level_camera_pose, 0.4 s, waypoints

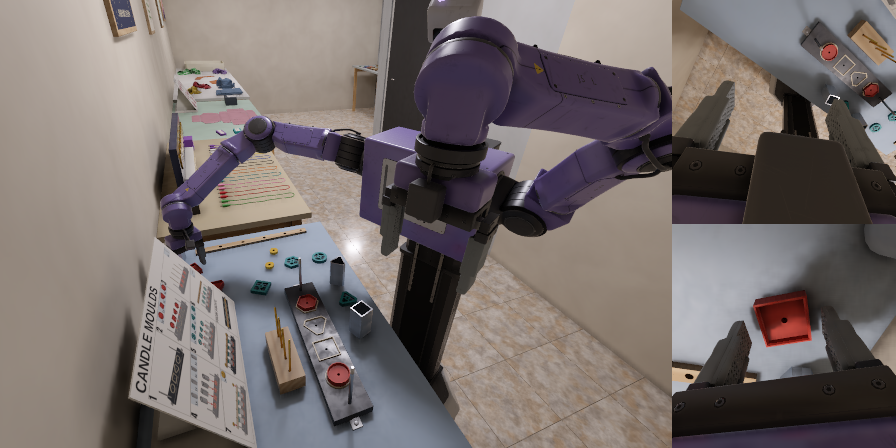R -451 687 844, 0 100 0, -69 0 -72, 71. L 118 248 325, 0 100 0, -75 0 66, 94. Base. Camera 718, 1 52 85, 100 -3 0
R387672461500600500431500428071 L529562331500600500425500566094 B500500500

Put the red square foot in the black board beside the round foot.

R387675461500600500431500428071
